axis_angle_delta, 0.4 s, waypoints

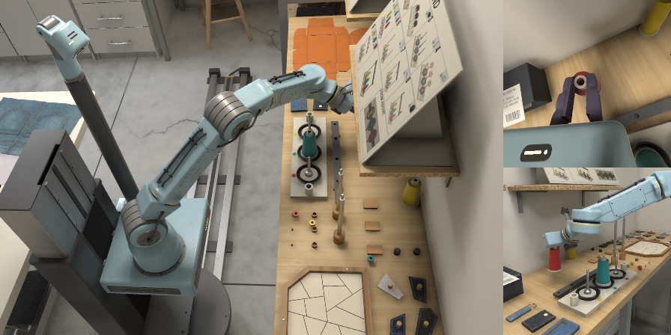R 689 349 144, 83 -18 -53, -22 -97 -2, 17. Base. Camera 538 -698 1169, -13 63 -77, 99 9 -10

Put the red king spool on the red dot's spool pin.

position: -10.6 -8.2 5.6; rotation: 0.05 0.06 -1.00 19.4; gripper: 0.0
base: 0.0 0.0 0.0
